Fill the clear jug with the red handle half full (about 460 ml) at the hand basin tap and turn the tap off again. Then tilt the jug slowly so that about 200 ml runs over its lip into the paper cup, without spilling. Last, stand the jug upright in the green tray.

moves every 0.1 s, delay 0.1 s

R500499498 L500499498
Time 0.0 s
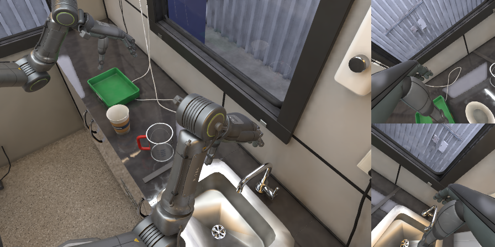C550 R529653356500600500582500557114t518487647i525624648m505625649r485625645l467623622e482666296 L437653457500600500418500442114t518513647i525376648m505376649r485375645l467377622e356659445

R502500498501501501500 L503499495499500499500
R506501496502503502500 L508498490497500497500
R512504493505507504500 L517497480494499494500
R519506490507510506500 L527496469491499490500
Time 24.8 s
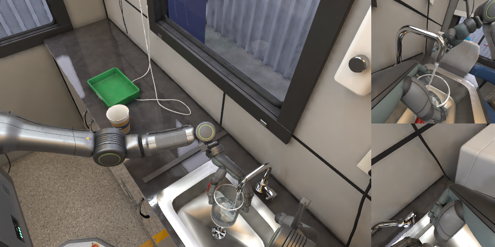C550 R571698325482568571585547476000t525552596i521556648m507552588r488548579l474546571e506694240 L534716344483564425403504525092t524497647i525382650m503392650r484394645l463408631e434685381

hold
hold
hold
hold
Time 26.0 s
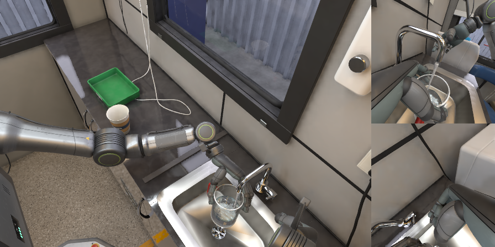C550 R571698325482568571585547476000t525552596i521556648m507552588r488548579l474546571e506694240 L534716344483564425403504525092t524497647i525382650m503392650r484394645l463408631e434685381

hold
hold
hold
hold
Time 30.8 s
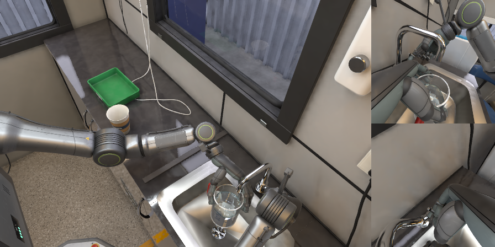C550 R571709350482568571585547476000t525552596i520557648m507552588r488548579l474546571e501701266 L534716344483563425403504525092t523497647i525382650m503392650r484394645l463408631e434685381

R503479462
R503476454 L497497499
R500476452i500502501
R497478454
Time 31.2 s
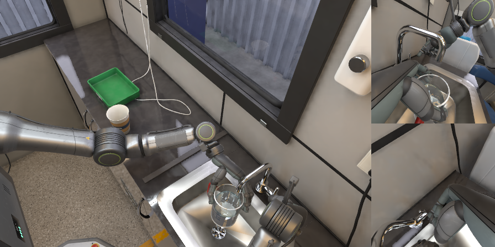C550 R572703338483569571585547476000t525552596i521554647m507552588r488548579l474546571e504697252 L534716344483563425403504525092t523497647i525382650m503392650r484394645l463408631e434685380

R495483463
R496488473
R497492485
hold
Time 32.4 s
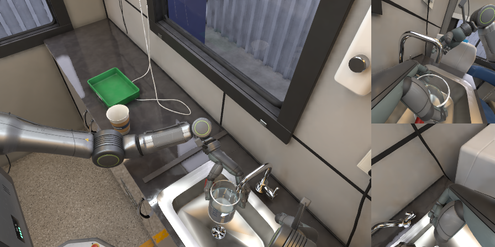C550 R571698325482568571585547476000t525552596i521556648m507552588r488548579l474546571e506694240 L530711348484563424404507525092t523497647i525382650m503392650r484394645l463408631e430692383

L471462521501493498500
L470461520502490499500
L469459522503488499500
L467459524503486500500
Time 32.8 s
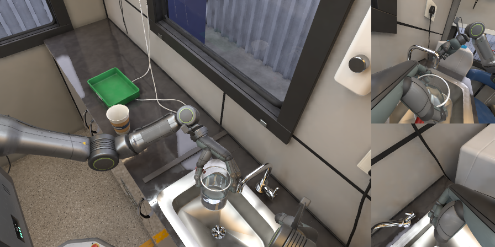C550 R571698325482568571585547476000t525552596i521556648m507552588r488548579l474546571e506694240 L521699355493564424402509517092t523497647i525382650m503392650r484394645l463408631e423701384

L463465529503483500500
L459472534503481501500
L456481539504479501500
L454487543504478501500
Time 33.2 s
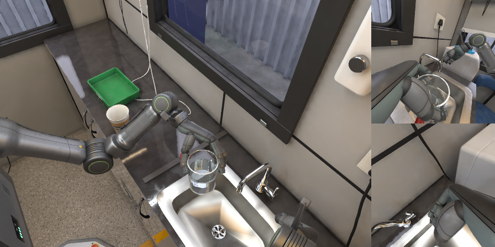C550 R571698325482568571585547476000t525552596i521556648m507552588r488548579l474546571e506694240 L510689365508567426400509497092t523497647i525382650m503392650r484394645l463408631e414709387

L453491544504477501500
L453493545504477501500
L453493547504478502500
L454493549504480502500
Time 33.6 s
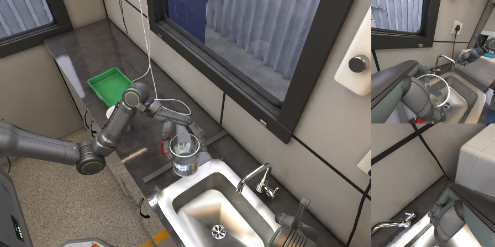C550 R571698325482568571585547476000t525552596i521556648m507552588r488548579l474546571e506694240 L496686380526571434405509471092t523497647i525382650m503392650r484394645l463408631e403717392

L457493553504485502500
L460493557503491501500
L466493561503498501500
L471493563502505501500
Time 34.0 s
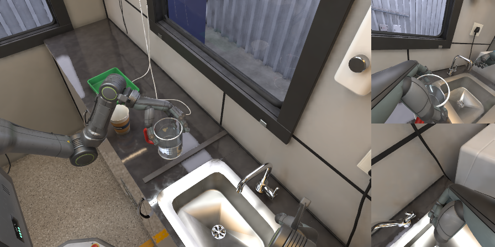C550 R571698325482568571585547476000t525552596i521556648m507552588r488548579l474546571e506694240 L483685398535574442411509456092t523497647i525382650m503392650r484394645l463408631e390717411

L475494564501511500500
L476494565501514500500
L474496564501516499500
L471498562501516499500
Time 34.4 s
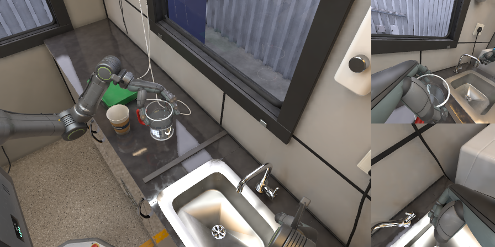C550 R571698325482568571585547476000t525552596i521556648m507552588r488548579l474546571e506694240 L475684419527575440406509468092t523497647i525382650m503392650r484394645l463408631e375706435

L467502558501515499500
L464505555502514499500
L461507550503513499500
L458510547503512498500
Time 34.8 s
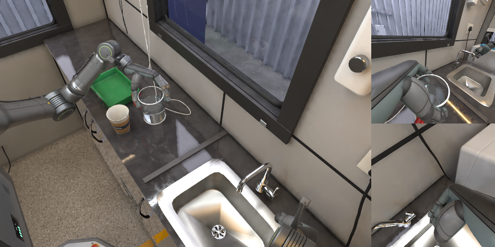C550 R571698325482568571585547476000t525552596i521556648m507552588r488548579l474546571e506694240 L464686438517576437402510485092t523497647i525382650m503392650r484394645l463408631e362696448

L458510542505511497500
L460510537507510496500
L469505525509508495500
L480502513510505494500
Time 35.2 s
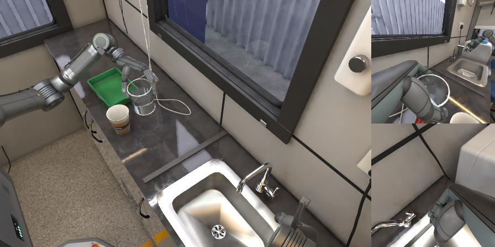C550 R571698325482568571585547476000t525552596i521556648m507552588r488548579l474546571e506694240 L451690453512579439401514498092t523497647i525382650m503392650r484394645l463408631e351691453

L489499502511503494500
L494497497511501493500
L495496494511500493500
L495496494511500493500
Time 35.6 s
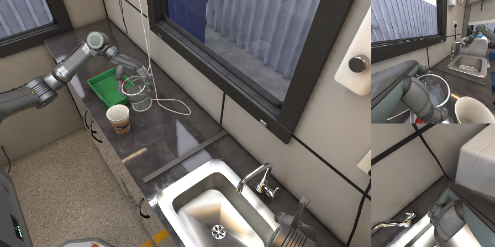C550 R571698325482569571585547476000t525552596i521556648m507552588r488548579l474546571e506694240 L447691455517584448402522504092t524497647i525382650m503392650r484394645l463408631e346691453

L494495493511500493500
L494495493511500493500
L495495493511500492500
L495495493511500492500
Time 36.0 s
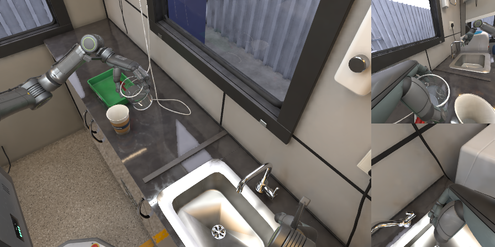C550 R571698325482569571585547476000t525552596i521556648m507552588r488548579l474546571e506694240 L446690453524588459404529507092t524497647i525382650m503392650r484394645l463408632e340692453

L494495492511500493500
L494495491511500493500
L494495491510500493500
L494495491510500492500
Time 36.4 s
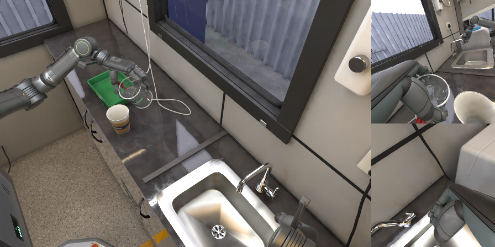C550 R571698325482568571585547476000t525552596i521556648m507552588r488548579l474546571e506694240 L445690451531590470407536510092t524497647i525382650m503392650r484394645l463408632e334693452

L494495493509500493500
L495495494508501495500
L496496496
L498497497503500498500
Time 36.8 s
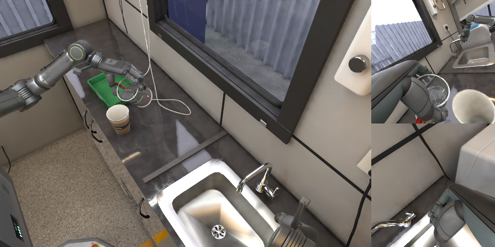C550 R571698325482569571585547476000t525552596i521556648m507552588r488548579l474546571e506694240 L444689450537590478410541514092t524497647i525382650m503392650r484395645l463409632e330693452

hold
L499497498501500499500
hold
hold
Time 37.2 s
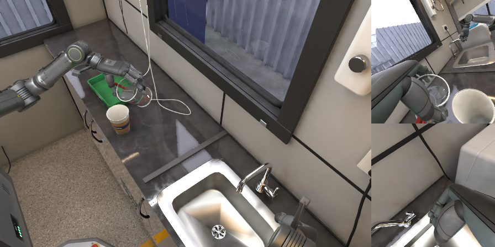C550 R571698325482569571585547476000t525552596i521556648m507552588r488548579l474546571e506694240 L444689449538590480410542515092t524497647i525382650m503392650r484395645l463409632e329693451

hold
hold
hold
hold
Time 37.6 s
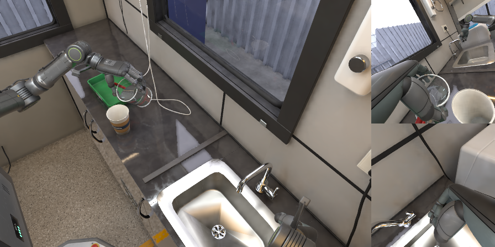C550 R571698325482569571585547476000t525552596i521556648m507552588r488548579l474546571e506694240 L444689449538590480410542515092t524497647i525382650m503392650r484395645l463409632e329693451

hold
hold
hold
hold
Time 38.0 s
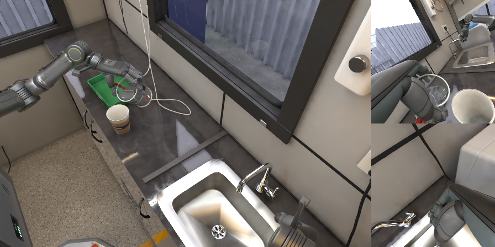C550 R571698325482569571585547476000t525552596i521556648m507552588r488548579l474546571e506694240 L444689449538590479410542515092t524497647i525382650m503392650r484395645l463409632e329693451

hold
hold
hold
hold
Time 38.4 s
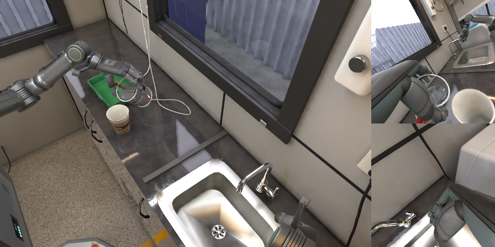C550 R571698325482569571585547476000t525552596i521556648m507552588r488548579l474546571e506694240 L444689449538590479410542515092t524497647i525382650m503392650r484395645l463409632e329693451

hold
hold
hold
hold
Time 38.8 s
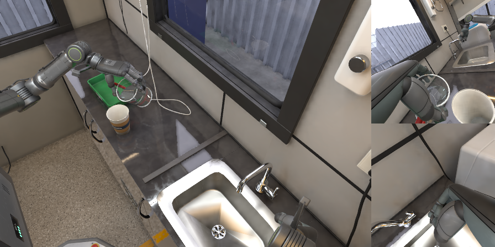C550 R571698325482569571585547476000t525552596i521556648m507552588r488548579l474546571e506694240 L444689449538590479410542515092t524497647i525382650m503392650r484395645l463409632e329693451

hold
hold
hold
hold
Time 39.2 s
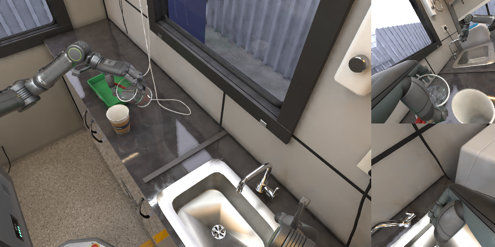C550 R571698325482569571585547476000t525552596i521556648m507552588r488548579l474546571e506694240 L444689449538590479410542515092t524497647i525382650m503392650r484395645l463409632e329693451

hold
hold
hold
hold
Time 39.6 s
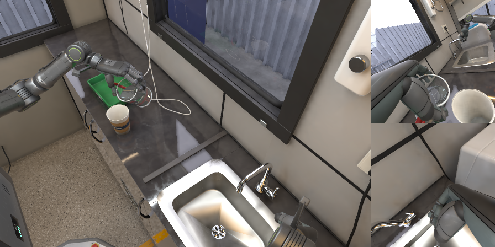C550 R571698325482569571585547476000t525552596i521556648m507552588r488548579l474546571e506694240 L444689449538590479410542515092t524497647i525382650m503392650r484395645l463409632e329693451

hold
hold
hold
hold
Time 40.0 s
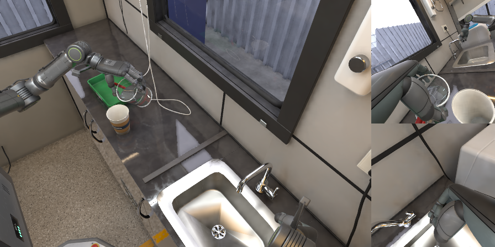C550 R571698325482569571585547476000t525552596i521556648m507552588r488548579l474546571e506694240 L444689449538590479410542515092t524497647i525382650m503392650r484395645l463409632e329693451

hold
L498497499503500499500
L497497497504500498500
L496496496506500498500
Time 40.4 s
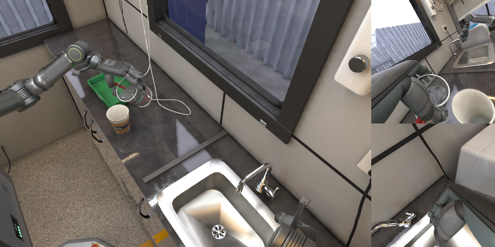C550 R571698325482569571585547476000t525552596i521556648m507552588r488548579l474546571e506694240 L444689449539590480411542516092t524497647i525382650m503392650r484395645l463409632e329693451

L495495494507500497500
L494495493508500496500
L494496493509500496500
L494496493509500496500
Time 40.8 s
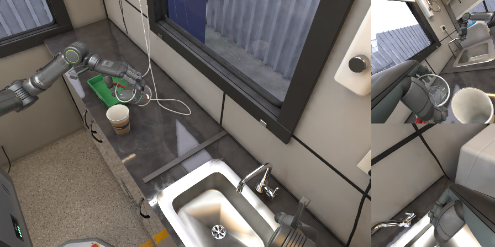C550 R571698325482569571585547476000t525552596i521556648m507552588r488548579l474546571e506694240 L443688448542590487412544519092t525497647i525382650m503392650r484395645l463409632e326693451

L495496494508500496500
L496496495508500496500
L496497495508500495500
L497496495507500495500
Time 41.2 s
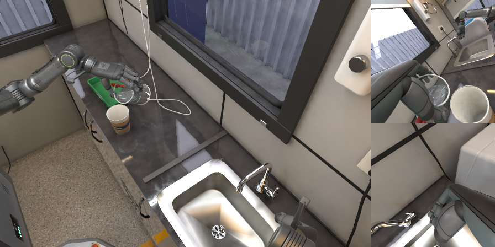C550 R571698325482569571585547476000t525552596i521556648m507552588r488548579l474546571e506694240 L441688447546589495414546522092t525497647i525382650m503392650r484395645l463409632e322694450

L497497496506500496500
L497497497504500497500
L497498497504500498500
L498497497503500498500
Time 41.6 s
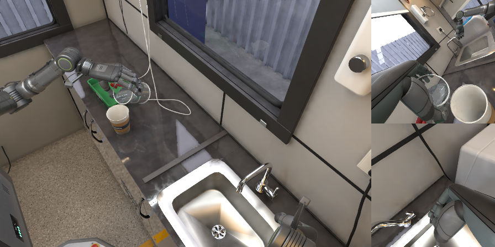C550 R571698325482569571585547476000t525552596i521556648m507552588r488548579l474546571e506694240 L441687446549587500416548525092t525497647i525382650m503392650r484395645l463409632e320694449

L498496497503500498500
L498497498503500498500
L498497498503500498500
L498497498503500498500
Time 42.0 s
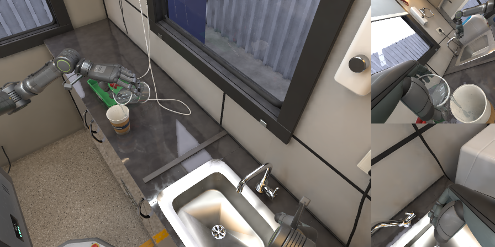C550 R571698325482569571585547476000t525552596i521556648m507552588r488548579l474546571e506694240 L441687446551586502416548526092t525497647i525382650m503392650r484395645l463410632e319694449

L498497497503500498500
L498497497503500498500
L497498497503500498500
L497498498503500498500
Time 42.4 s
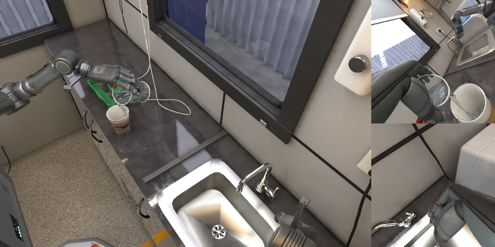C550 R571698325482569571585547476000t525552596i521556648m507552588r488548579l474546571e506694240 L441687445552585505418549527092t525497647i525382650m503392650r484395645l463410632e318695448

L498498498503500498500
L498497498503500498500
L498497498503500498500
L498497498503500498500
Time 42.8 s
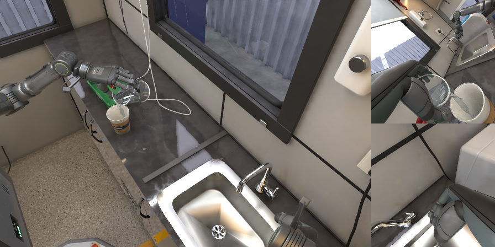C550 R571698325482569571585547476000t525552596i521556648m507552588r488548579l474546571e506694240 L440687445554584507418550529092t525497647i525382650m503392650r484395645l463410632e317695448

L498498498503500498500
L498498498503500498500
L498498498503500498500
L498498498503500498500
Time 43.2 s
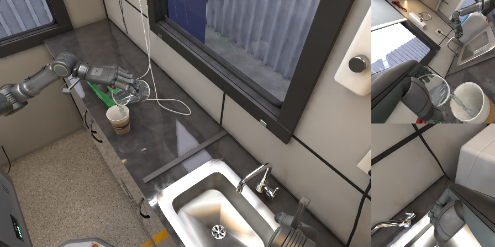C550 R571698325482569571585547476000t525552596i521556648m507552588r488548579l474546571e506694240 L440687445556583509419551530092t525497647i525382650m503392650r484395645l463410632e316696447

L498498498503500498500
L498498498503500498500
L498497498503500498500
L498497497503500499500
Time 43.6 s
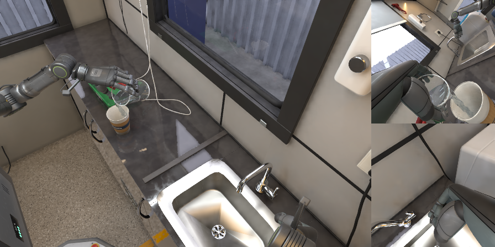C550 R571698325482569571585547476000t525552596i521556648m507552588r488548579l474546571e506694240 L440687445557581511420552531092t525497647i525382650m503392650r484395645l463410632e315696447

L498498497503500499500
L498498497503500498500
L498498498503500498500
L498498498503500498500
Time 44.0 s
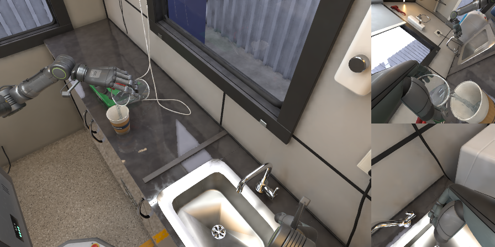C550 R571698325482569571585547476000t525552596i521556648m507552588r488548579l474546571e506694240 L440687444558580513421552533092t525497647i525382650m503392650r484395645l463410632e314697446

L498498498503500498500
L498498498503500498500
L498498498503500498500
L498498498503500498500
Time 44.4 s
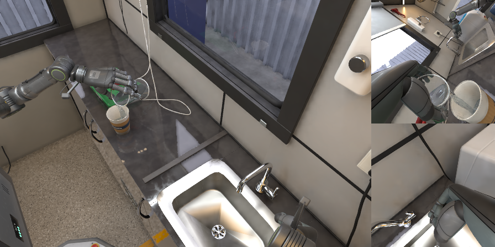C550 R571698325482569571585547476000t525552596i521556648m507552588r488548579l474546571e506694240 L439687444560579515422553534092t525497647i525382650m503392650r484395645l463410632e313697445

hold
L499498498502500499500
L499498499502500499500
L500498500500500501500
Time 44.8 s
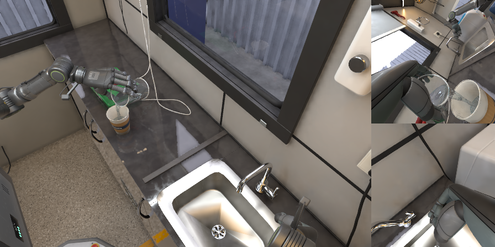C550 R571698325482569571585547476000t525552596i521556648m507552588r488548579l474546571e506694240 L439687444561577517423553535092t525497647i525382650m503392650r484395645l463410632e313698445

L500497501496500503500
L502497503491500506500
L503497506487500509500
L505498508484500511500
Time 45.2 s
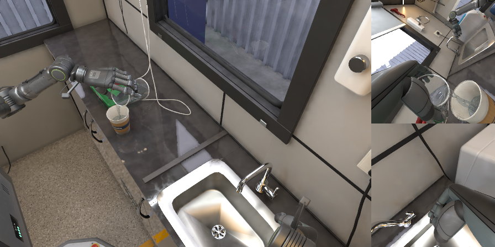C550 R571698325482569571585547476000t525552596i521556648m507552588r488548579l474546571e506694240 L440687444557581512421552532092t525497647i525382650m503392650r484395645l463410632e316696447

L506498509483500512500
L504499506487500509500
hold
hold
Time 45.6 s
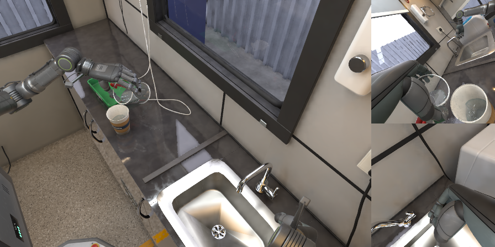C550 R571698325482569571585547476000t525552596i521556648m507552588r488548579l474546571e506694240 L441688447547588497414546523092t525497647i525382650m503392650r484395645l463410632e322694450

hold
hold
hold
hold
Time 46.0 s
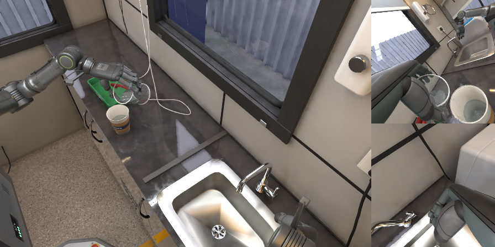C550 R571698325482569571585547476000t525552596i521556648m507552588r488548579l474546571e506694240 L441688447546589496414546523092t525497647i525382650m503392650r484395645l463410632e322694450

hold
L501498499
hold
hold
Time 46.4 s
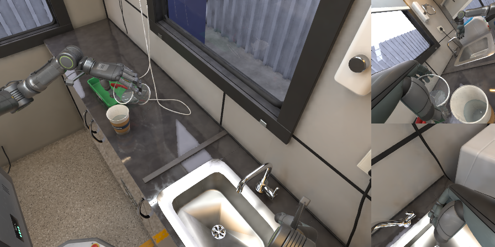C550 R571698325482569571585547476000t525552596i521556648m507552588r488548579l474546571e506694240 L442688447546589496414546523092t525497647i525382650m503392650r484395645l463410632e323694450

hold
L499498499
hold
hold
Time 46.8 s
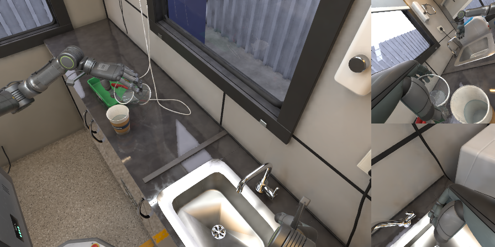C550 R571698325482569571585547476000t525552596i521556648m507552588r488548579l474546571e506694240 L442688447546589496414546523092t525497647i525382650m503392650r484395645l463410632e323694450

hold
hold
hold
hold
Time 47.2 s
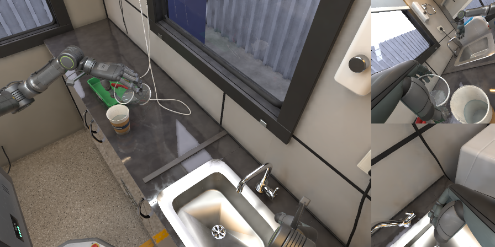C550 R571698325482569571585547476000t525552596i521556648m507552588r488548579l474546571e506694240 L442688447546589496414546523092t525497647i525382650m503392650r484395645l463410632e323694450

hold
hold
hold
hold
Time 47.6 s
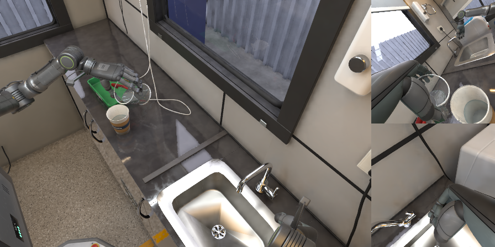C550 R571698325482569571585547476000t525552596i521556648m507552588r488548579l474546571e506694240 L442688447546589496414546523092t525497647i525382650m503392650r484395645l463410632e323694450

hold
hold
hold
hold
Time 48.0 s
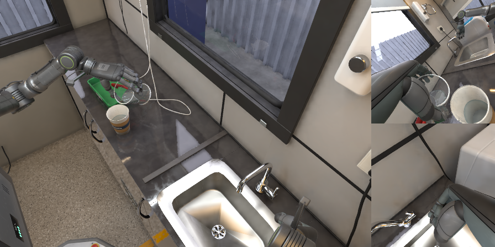C550 R571698325482569571585547476000t525552596i521556648m507552588r488548579l474546571e506694240 L442688447546589496414546523092t525497647i525382650m503392650r484395645l463410632e323694450

hold
hold
L499498500499500501500
L500498501497500502500
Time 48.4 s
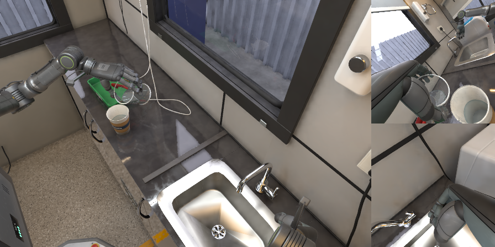C550 R571698325482569571585547476000t525552596i521556648m507552588r488548579l474546571e506694240 L442688447546589496414546523092t525497647i525382650m503392650r484395645l463410632e323694450

L502498504494500505500
L504499506491500507500
L506499508488500509500
L507499509486500510500
